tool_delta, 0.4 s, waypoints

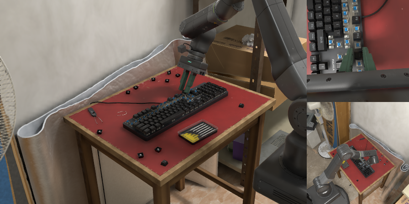R 91 664 1271, -36 87 -32, -67 -1 74, 19. Base. Camera 710, -2 49 87, 100 5 0

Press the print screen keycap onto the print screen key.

R504500492500500500500 B500500500
